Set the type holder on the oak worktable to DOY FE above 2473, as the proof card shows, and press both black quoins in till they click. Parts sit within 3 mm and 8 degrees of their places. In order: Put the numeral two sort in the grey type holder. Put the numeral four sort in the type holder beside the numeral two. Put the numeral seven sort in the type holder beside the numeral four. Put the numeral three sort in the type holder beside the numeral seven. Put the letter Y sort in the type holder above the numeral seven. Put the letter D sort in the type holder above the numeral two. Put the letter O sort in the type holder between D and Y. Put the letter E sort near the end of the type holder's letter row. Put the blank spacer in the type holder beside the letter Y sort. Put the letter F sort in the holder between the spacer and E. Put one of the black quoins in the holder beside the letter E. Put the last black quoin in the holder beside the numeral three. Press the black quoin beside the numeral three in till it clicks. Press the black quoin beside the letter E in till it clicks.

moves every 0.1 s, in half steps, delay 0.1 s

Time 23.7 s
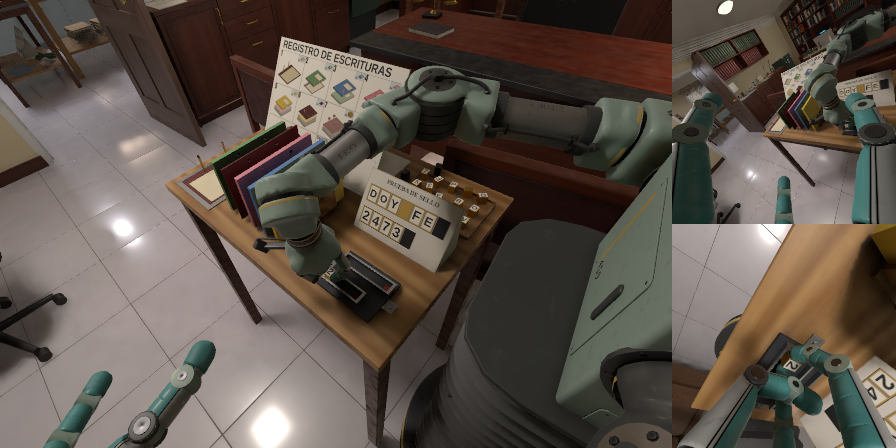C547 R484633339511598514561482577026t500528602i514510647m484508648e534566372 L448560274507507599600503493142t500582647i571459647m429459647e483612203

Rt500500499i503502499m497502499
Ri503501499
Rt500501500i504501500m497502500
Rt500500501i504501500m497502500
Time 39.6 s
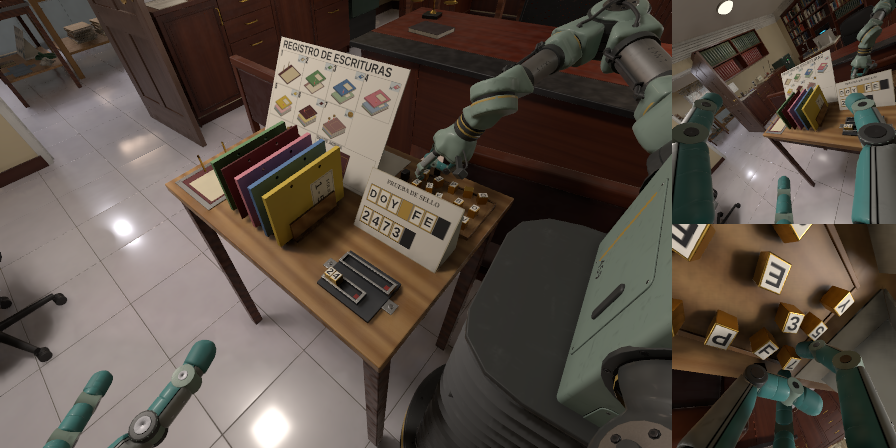C547 R548634412465591524425458551033t500528602i520512647m481511647e631564426 L448560274507507599600503493142t500582647i571459647m429459647e483612203

Ri496498500m504498500
Rt500500499i496497499m504497499
Ri495497499m504497499
Ri495497499m505497499
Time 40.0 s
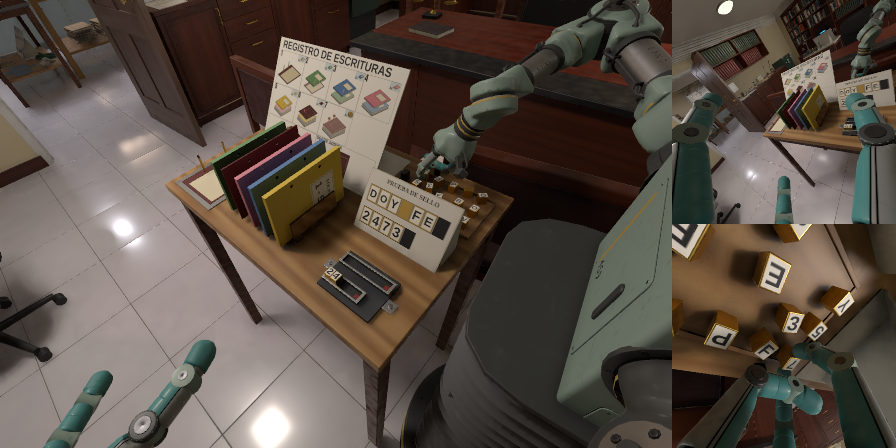C547 R548634412465591524425458551028t500528602i517509647m483509647e631564426 L448560274507507599600503493142t500582647i571459647m429459647e483612203

Rt500500501
Rt500500501i494498498
Ri493498497m506499498
Ri492498497m507499498
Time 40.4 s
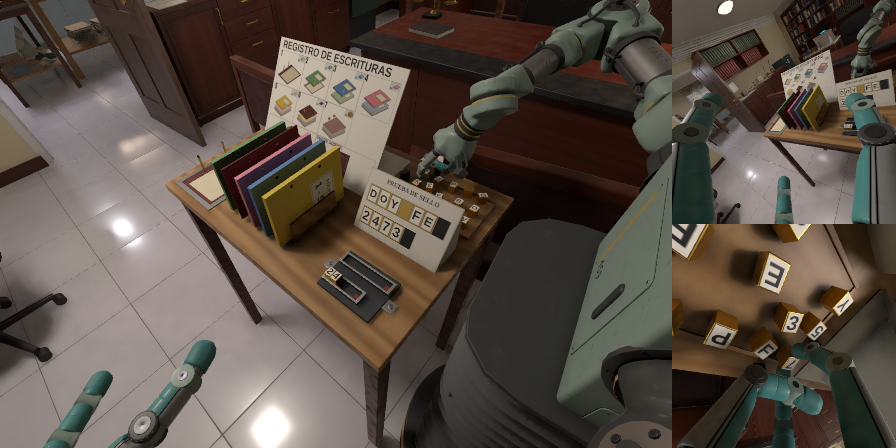C547 R548633412465591524425458551027t500528603i516509648m484508648e631564426 L448560274507507599600503493142t500582647i571459647m429459647e483612203

Rm508499497
hold
R502496500
R502480500
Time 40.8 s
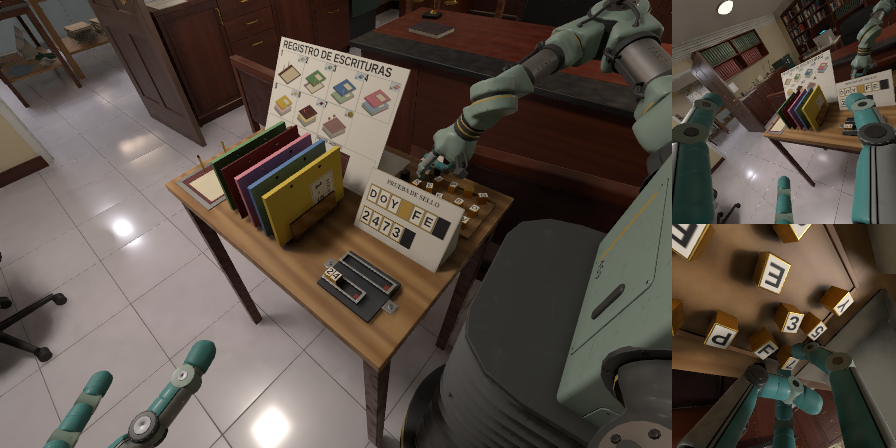C547 R548633411465591524425458551027t500528603i516509648m484509648e631564426 L448560274507507599600503493142t500582647i571459647m429459647e483612203

R502458498
R494428489498500502500
R484408474496502503500
R471390454494502503500
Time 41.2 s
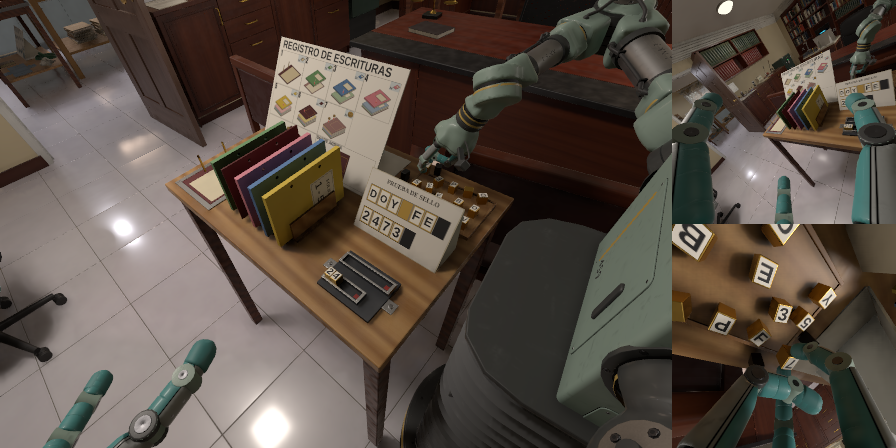C547 R547624410465591523426458552027t500528603i516508648m484509648e631559425 L448560275507507599600503493142t500582647i571459647m429459647e483612203

R458382436492504503500
R445384418489504506500
R434396403489504506500
R426418392489504506500
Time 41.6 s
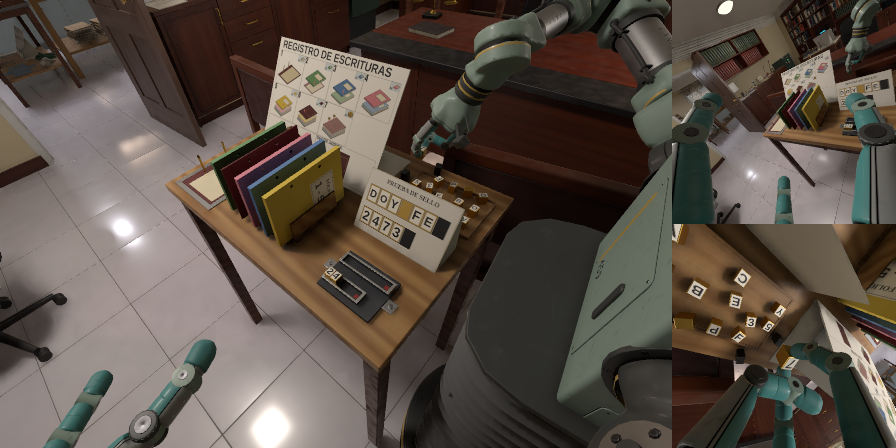C547 R538604397463591519428459556027t500528603i516508648m484509648e619547423 L448560274507507599600503493142t500582647i571459647m429459647e483612203

R421438383488504504500
R418460375490504504500e360446457
R415478374492506503500
R413498372496506503500
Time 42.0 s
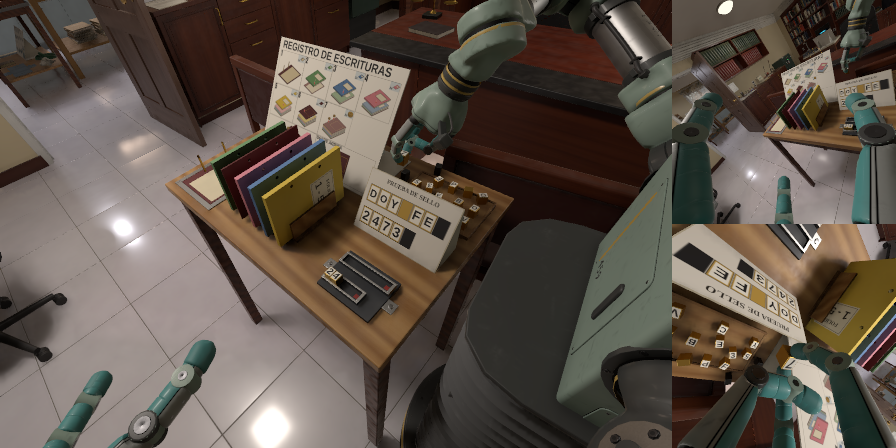C547 R523596376462591515430461560027t500528603i516508648m484509648e596537416 L448560274507507599600503493142t500582647i571459647m429459647e483612203

R415518374500506502500
R416538376502506500500
R420554379502508500500
R425572386502508500500
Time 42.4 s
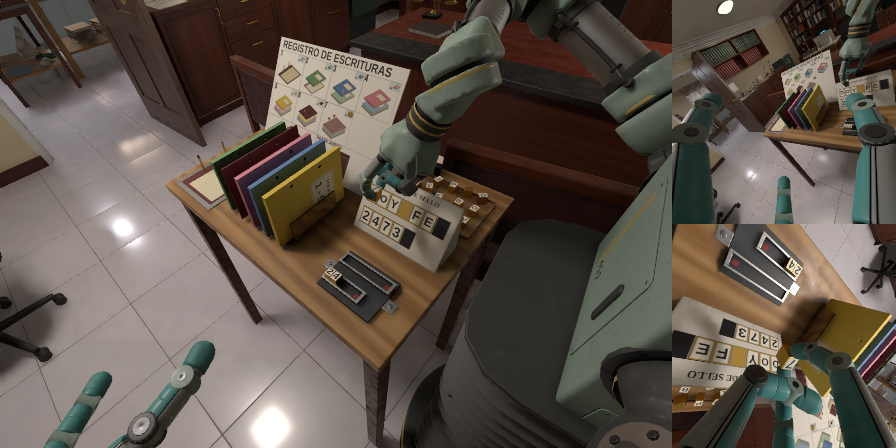C547 R508602354463591518433461563027t500528603i516508648m484509648e568535401 L448560274507507599600503493142t500582647i571459647m429459647e483612203

R433586397502508500500
R442598412502506500500
R452602429500506500500
R468586450
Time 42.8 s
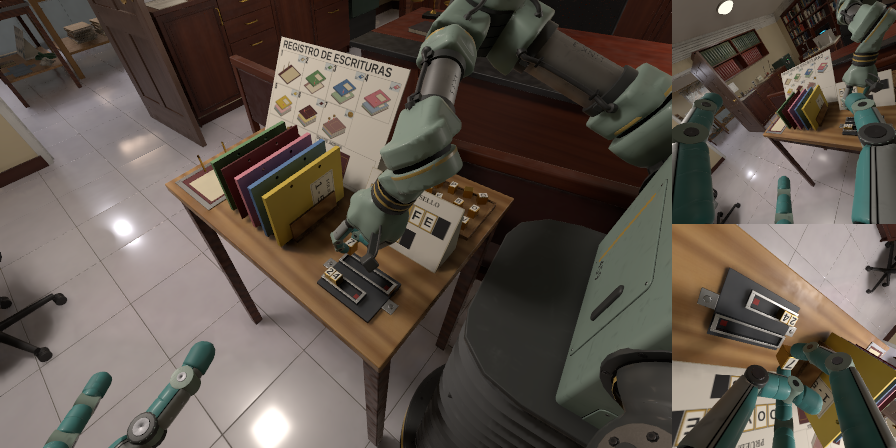C547 R496618338465591521435460565027t500528603i516508648m484509648e548544386 L448560274507507599600503493142t500582647i571459647m429459647e483612203

R483562470
R494530487
R501512494500500502500
hold
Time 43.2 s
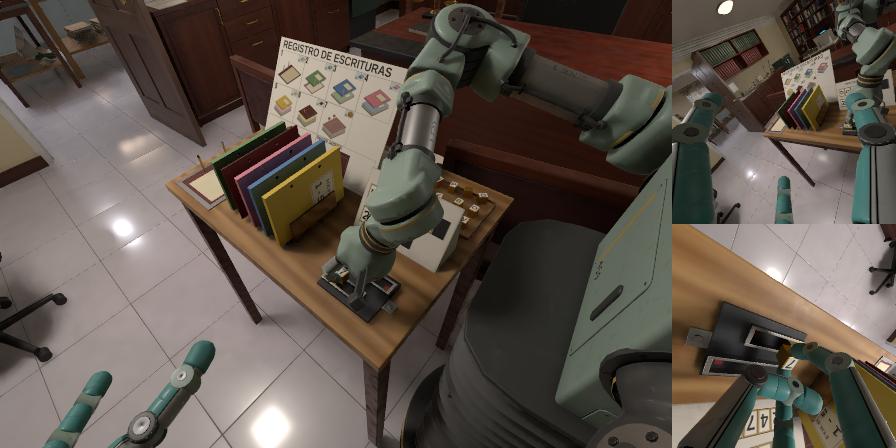C547 R494627334465591520436460566027t500528603i516508648m484509648e543550382 L448560274507507599600503493142t500582647i571459647m429459647e483612203

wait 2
R502496502
hold
R502500502498502500500
R504506501494506499500
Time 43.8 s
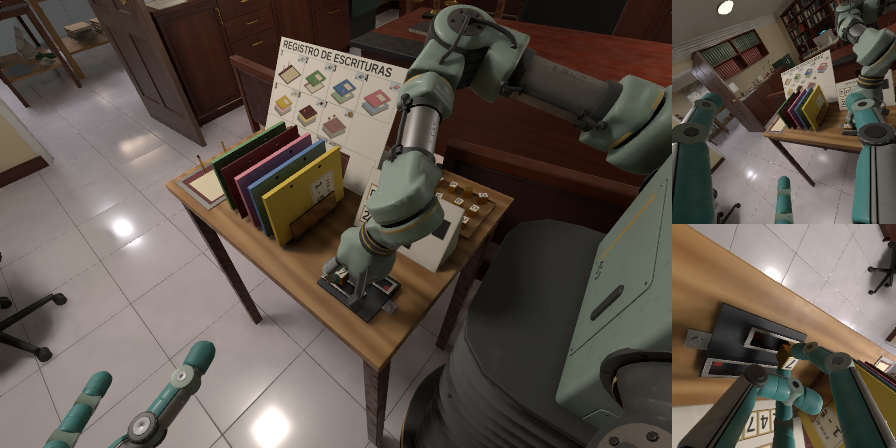C547 R494627334464591521436460566027t500528603i516508648m484509648e543550382 L448560274507507599600503493142t500582647i571459647m429459647e483612203

R504512501492508499500
R505514503490506504500
R504514501
R504510501
